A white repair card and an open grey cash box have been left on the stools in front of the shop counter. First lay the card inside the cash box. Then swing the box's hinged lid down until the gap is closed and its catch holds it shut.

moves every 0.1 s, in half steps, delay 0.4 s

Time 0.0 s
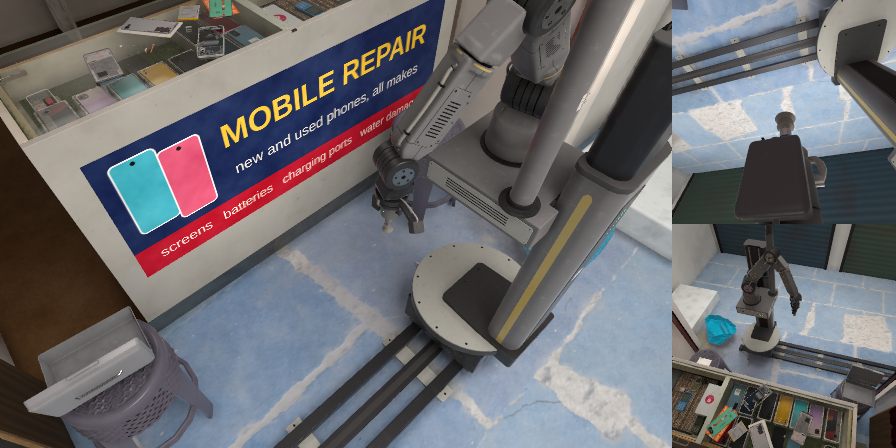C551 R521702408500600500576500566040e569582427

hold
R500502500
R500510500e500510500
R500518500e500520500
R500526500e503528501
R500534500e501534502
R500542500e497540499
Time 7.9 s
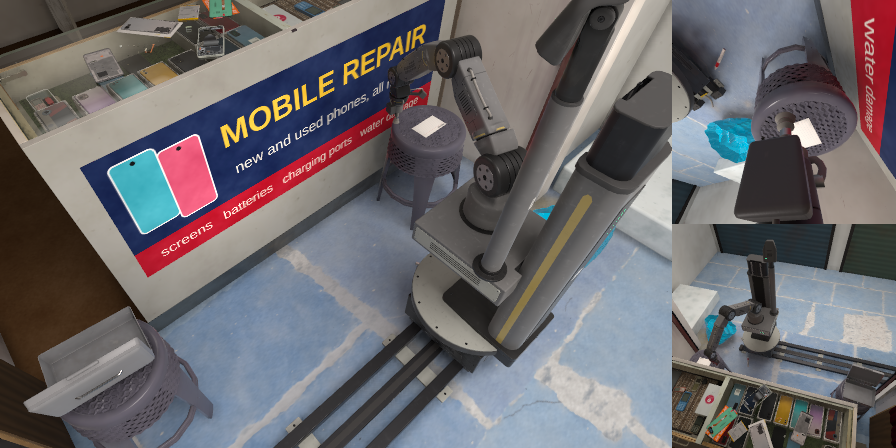C551 R555774597500600500451500587040e579671532

R590514551502486499500
R577534543502488499500
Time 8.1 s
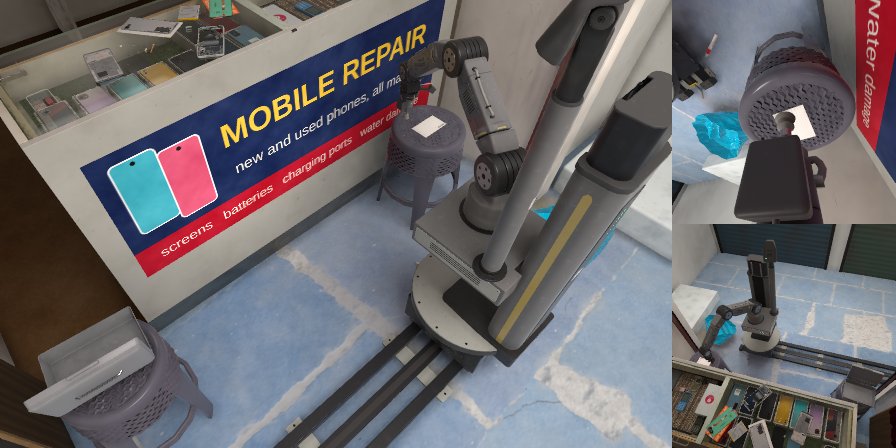C551 R565774603500600500446500584040e585674535

R561550536500490500500
R537552522500494500500
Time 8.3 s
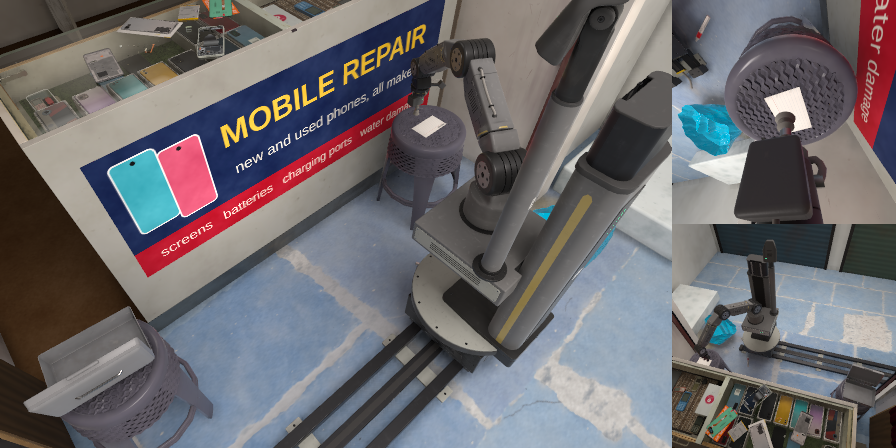C551 R575775609500600500441500581040e591677538

R516546509
R503534501
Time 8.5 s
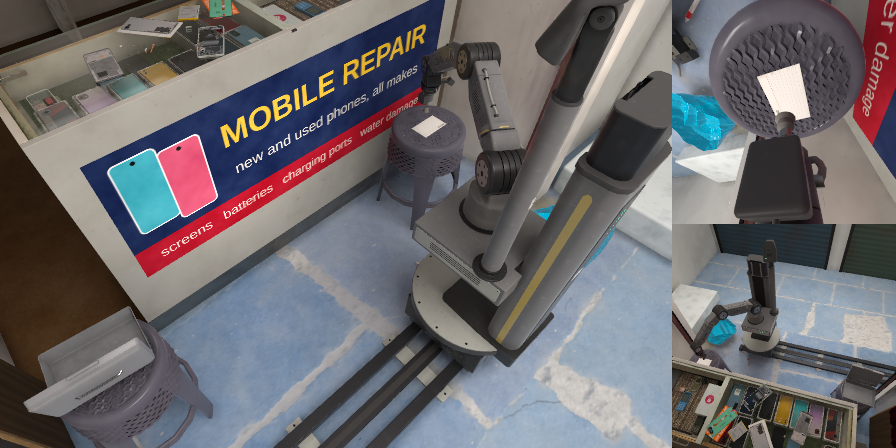C551 R585778614500600500437500578040e596682541

R500520500
R500510500
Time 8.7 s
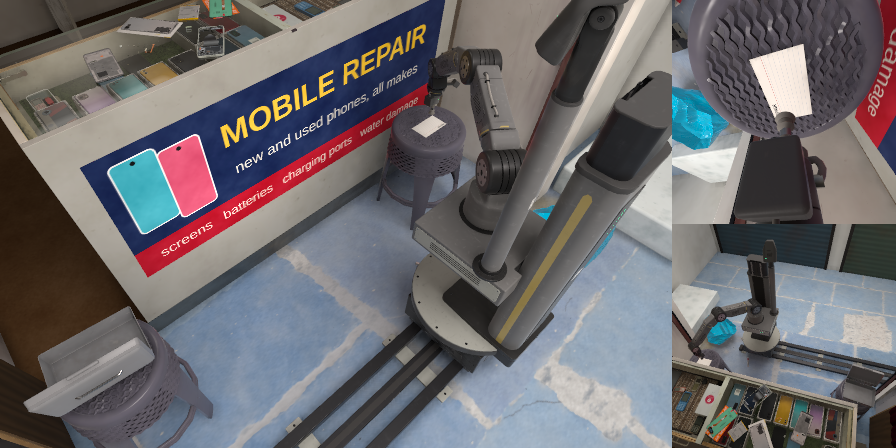C551 R589785617500600500435500576040e598688543

hold
hold
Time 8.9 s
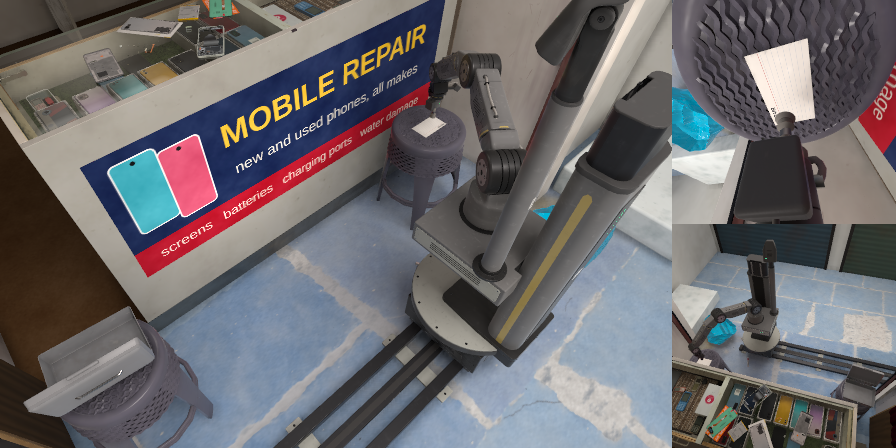C551 R590788617500600500435500576040e598691544

hold
hold
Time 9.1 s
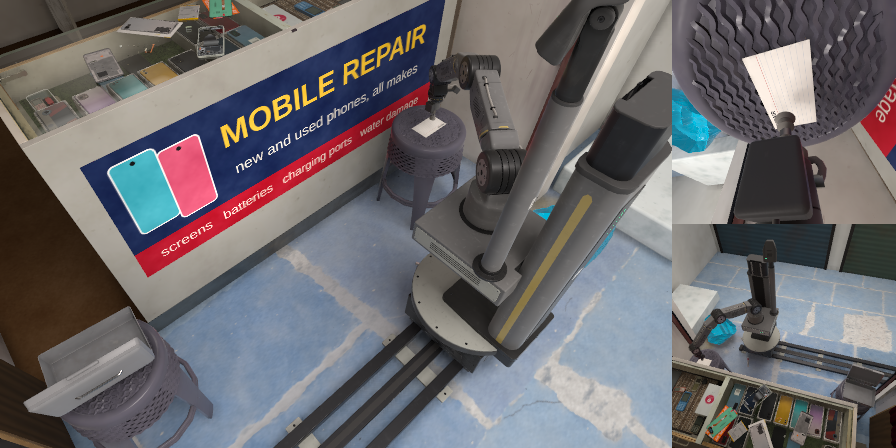C551 R590790617500600500435500576040e598692545

R496514500500498500500
R494526500
R494532502
R494530502
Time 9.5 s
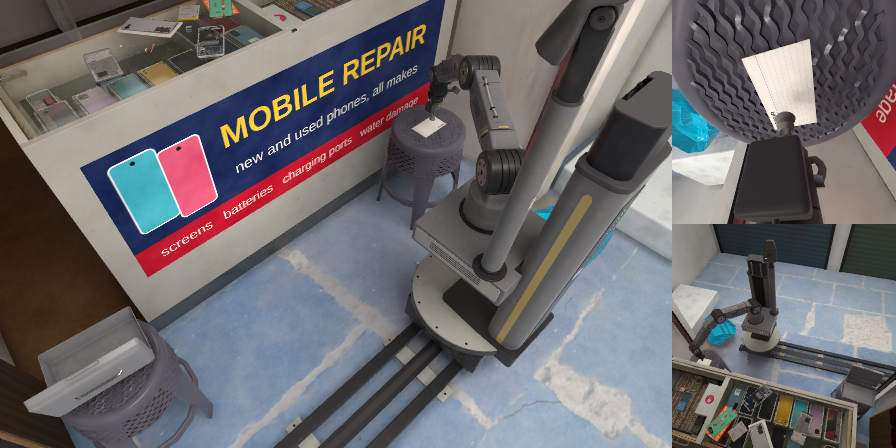C551 R590790617500600500435500576040e598692545

R496528500
R498522501
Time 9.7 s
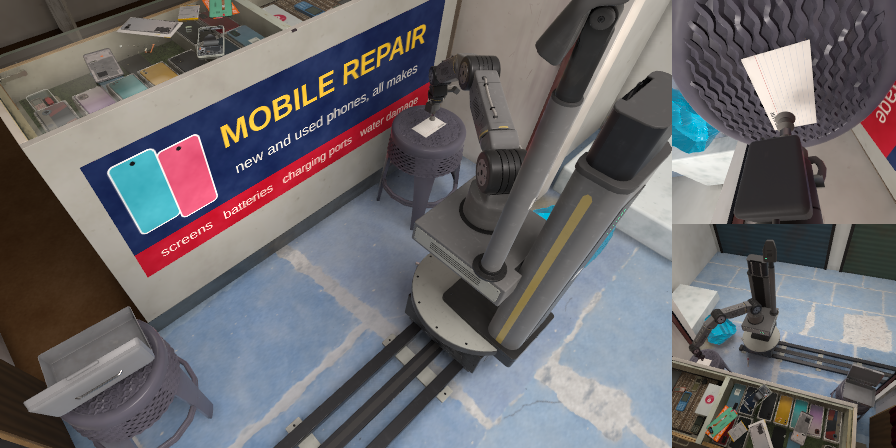C551 R589792617500600500435500576040e598694545

R500518500
R500510500
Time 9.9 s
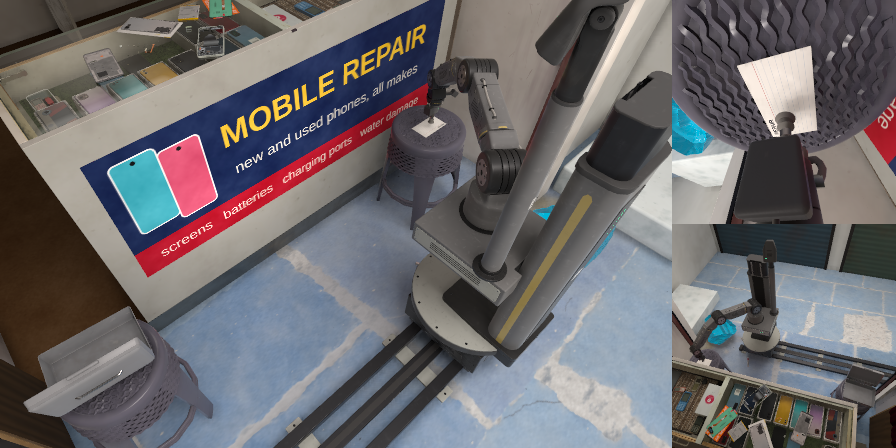C551 R588796617500600500435500576040e598697546

R500504500
hold
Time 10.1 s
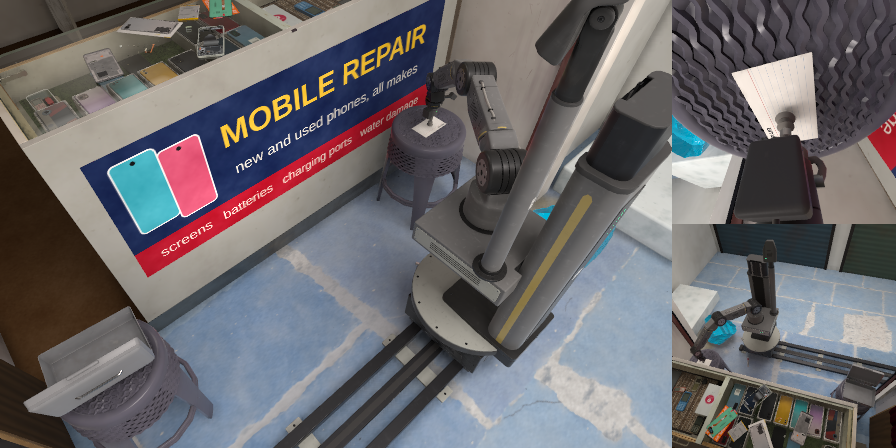C551 R588798617500600500435500576040e597699546

hold
hold
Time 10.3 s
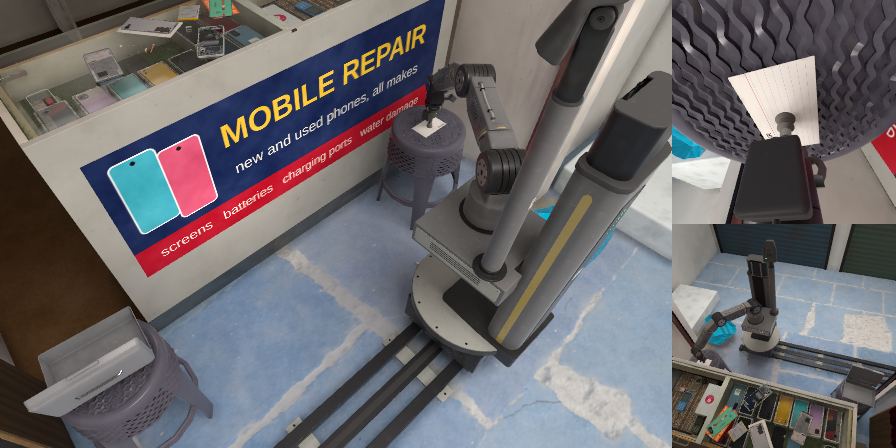C551 R588800617500600500435500576040e597700546

R500502500
hold
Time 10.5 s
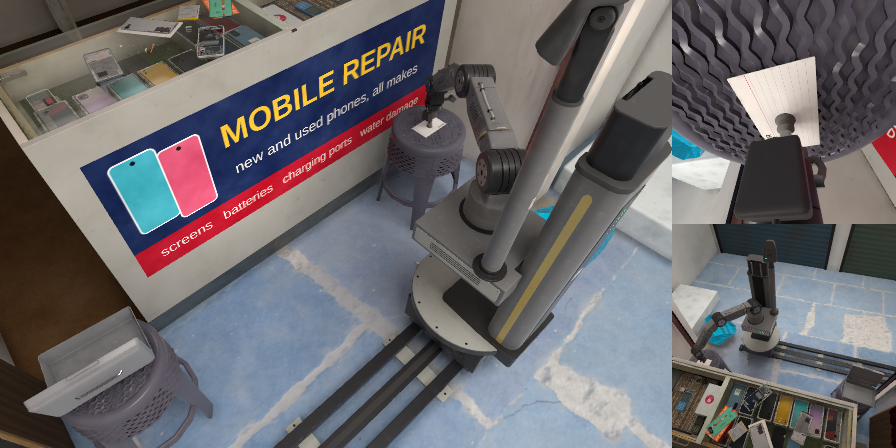C551 R588800617500600500435500576040e597700546

hold
R500502500500498500460
hold
R500502500500500500500
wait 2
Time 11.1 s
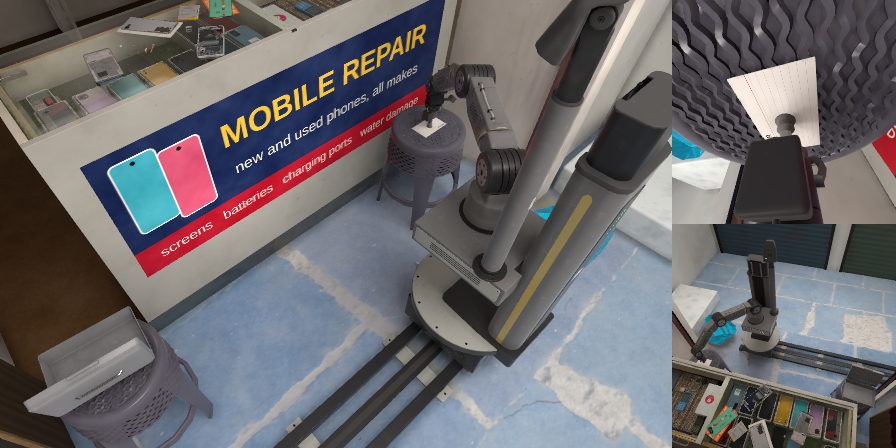C551 R588800617500600500434500575040e597700546

hold
R500492500
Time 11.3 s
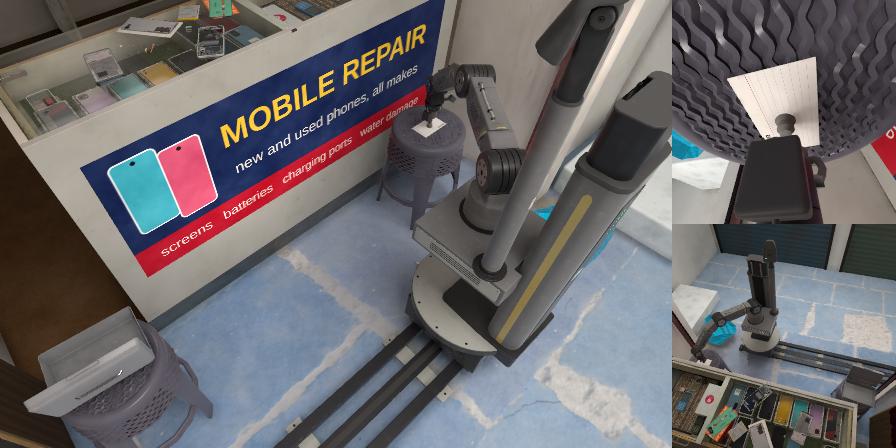C551 R588800617500600500434500575000e597700546

R500472500
R496448495
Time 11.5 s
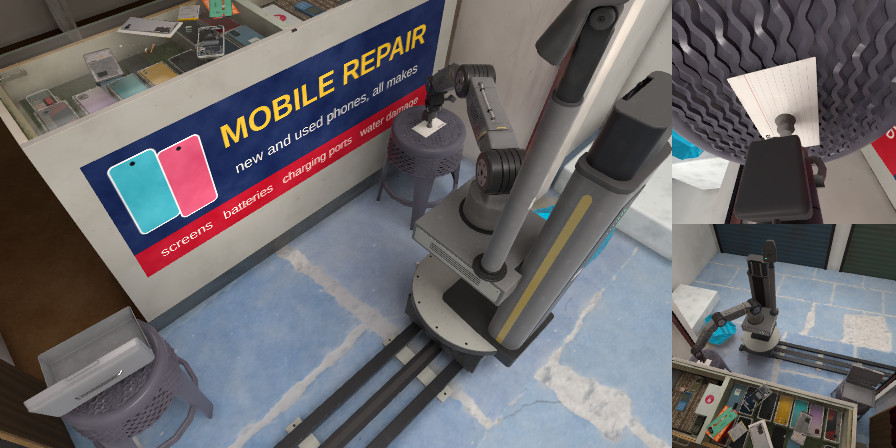C551 R588800617500600500434500575000e597700546

R489430487
R473426474e482426477
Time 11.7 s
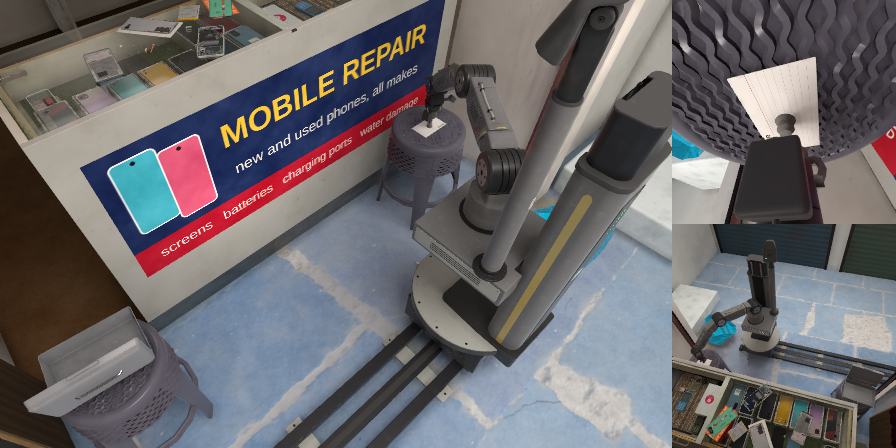C551 R588799617500600500434500575000e597699546

R457434456e473422470
R445446442498502501500
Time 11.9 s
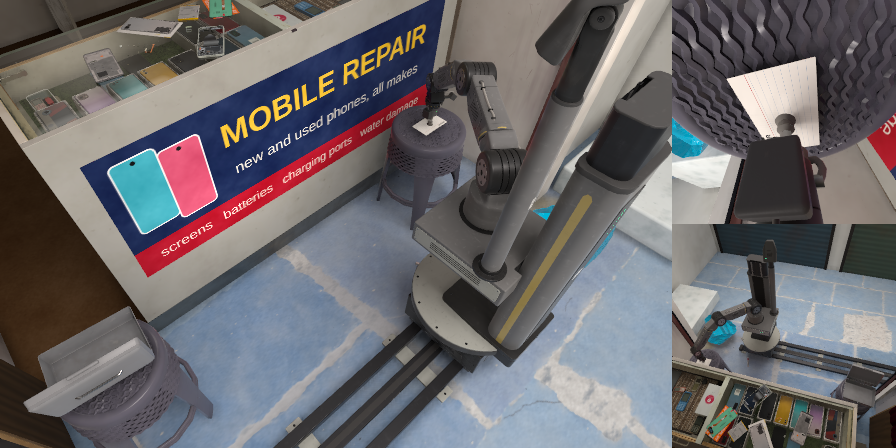C551 R588792616500600500434500575000e598695545

R439460431
R433470427
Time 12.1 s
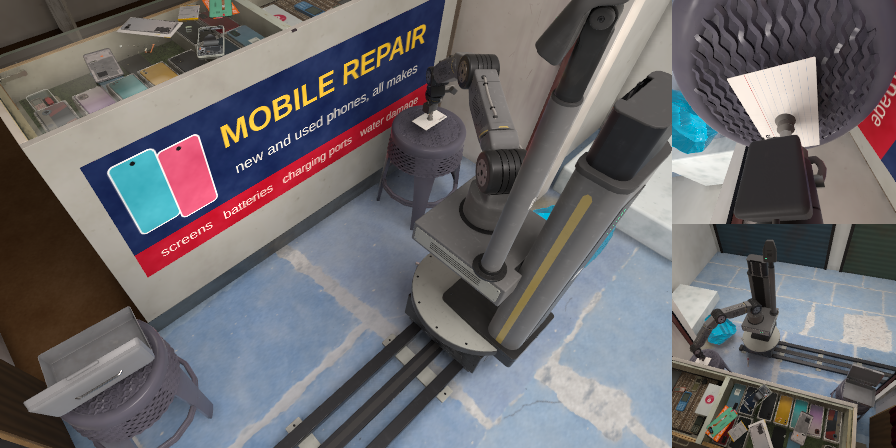C551 R585785614500600501434500575000e596686543

R431472428499502498500
R431472428
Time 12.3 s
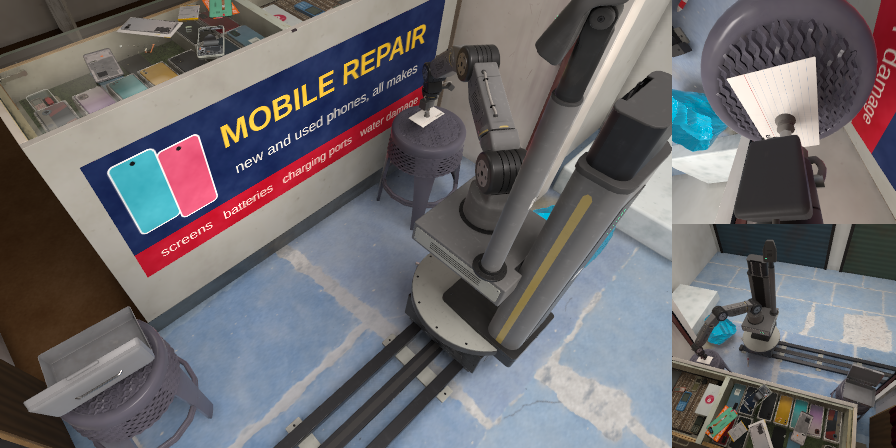C551 R579779608500600500435499576000e593677539

R431472426
R433472427
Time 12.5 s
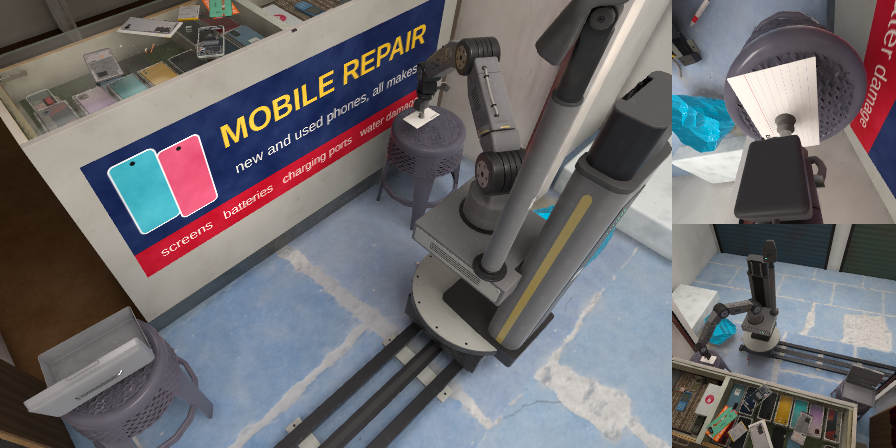C551 R571776599500600500435500576000e589670534

R433472427498502501500
R431472428
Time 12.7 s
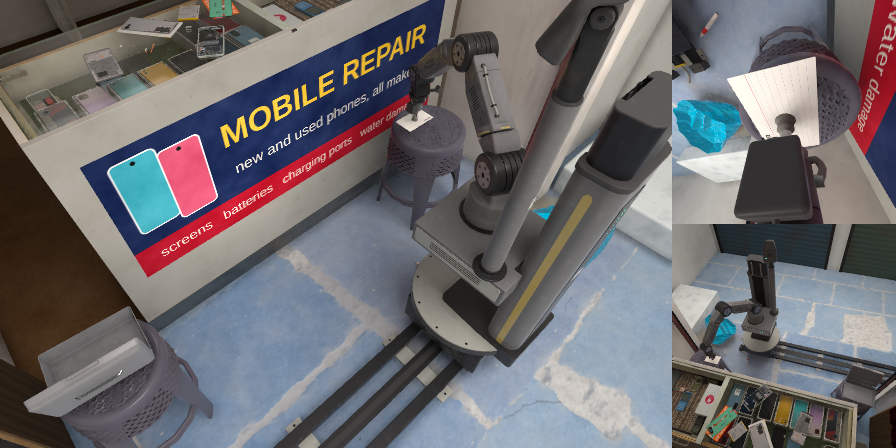C551 R564773591500600500435500576000e585665530

R431472426
R431472426500502500500
